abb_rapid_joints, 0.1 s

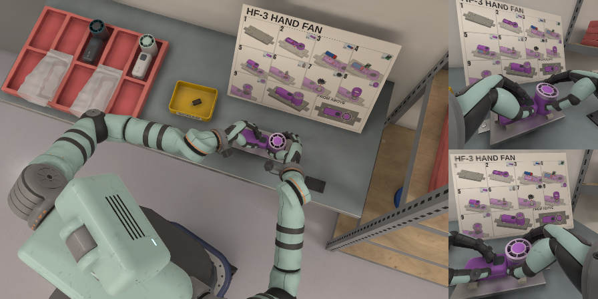R joints 24 22 -14 109 48 -69 78, 542 -103 59, 17 71 -68, 97 -23 0, 53, tips 13 7 104, 18 72 106, 3 73 105. L joints 49 29 -57 107 24 -67 135, 515 -50 61, 20 -74 -64, -96 -26 0, 13, tips 12 -26 104, 18 -52 105, 3 -53 105. Torso joints 220. Base. Camera 146 -215 1263, 24 18 -95, 56 -83 -2
T_ROB_R: MoveAbsJ [24.5,22.3,-14.5,109.1,48.4,-68.8,78.2], vmax, fine, tool0;
T_ROB_R: g_MoveTo 52.6;
T_ROB_R: Set_thumb [12.9,7.1,104.5];
T_ROB_R: Set_index [18.3,72.1,105.5];
T_ROB_R: Set_middle [3.2,72.5,105.4];
T_ROB_L: MoveAbsJ [49.0,29.1,-57.0,106.8,23.8,-67.5,135.1], vmax, fine, tool0;
T_ROB_L: g_MoveTo 13.4;
T_ROB_L: Set_thumb [12.5,-26.5,104.3];
T_ROB_L: Set_index [17.6,-52.3,105.4];
T_ROB_L: Set_middle [3.3,-52.5,105.3];
Set_torso [220.1];
Set_base [0.0,0.0,0.0];

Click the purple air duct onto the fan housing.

T_ROB_R: MoveAbsJ [24.4,22.3,-14.5,109.3,48.3,-68.9,78.3], vmax, fine, tool0;
T_ROB_R: g_MoveTo 78.0;
T_ROB_R: Set_thumb [12.8,-7.2,104.0];
T_ROB_R: Set_index [17.8,86.0,105.0];
T_ROB_R: Set_middle [3.2,87.3,105.4];
T_ROB_L: MoveAbsJ [50.6,30.7,-56.5,109.7,27.1,-70.6,136.3], vmax, fine, tool0;
T_ROB_L: g_MoveTo 24.0;
T_ROB_L: Set_thumb [12.5,-20.5,104.3];
T_ROB_L: Set_index [17.6,-58.3,105.4];
T_ROB_L: Set_middle [2.2,-63.3,107.2];
Set_base [0.1,0.0,0.0];
